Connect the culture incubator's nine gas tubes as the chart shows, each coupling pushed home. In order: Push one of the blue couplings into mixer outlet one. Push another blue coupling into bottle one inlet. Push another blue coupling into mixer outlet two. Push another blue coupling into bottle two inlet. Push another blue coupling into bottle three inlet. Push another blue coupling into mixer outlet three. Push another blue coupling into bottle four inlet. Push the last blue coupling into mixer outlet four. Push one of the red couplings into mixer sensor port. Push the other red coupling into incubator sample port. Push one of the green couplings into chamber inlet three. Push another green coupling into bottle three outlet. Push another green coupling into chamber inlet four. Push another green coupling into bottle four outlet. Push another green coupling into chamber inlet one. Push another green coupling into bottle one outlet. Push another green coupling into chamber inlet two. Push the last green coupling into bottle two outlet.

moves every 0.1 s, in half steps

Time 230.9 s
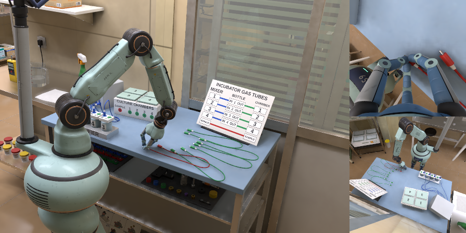C525 R479714637458588522578547460002t500494645i510503647m490503646e470581610

Rt500492500i501503498m499503498
Rt500486501i507507500m493506500
Rt500486502i509507501m492507501
Ri509506502m492506502
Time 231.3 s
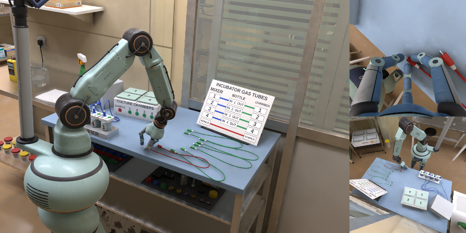C525 R479714637458588522578547459021t500481646i516509646m484509646e470581610

Ri504503501m496503501
Ri501501500
hold
R500498500
hold
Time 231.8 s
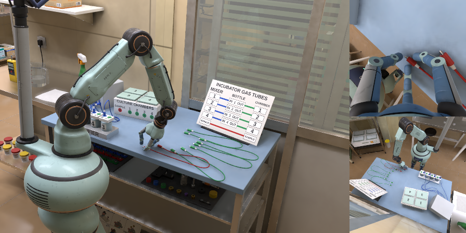C525 R479714637458588522578547459026t500479647i518511647m482511647e470581610

R500498500
R500498500
R500494500
R500492500
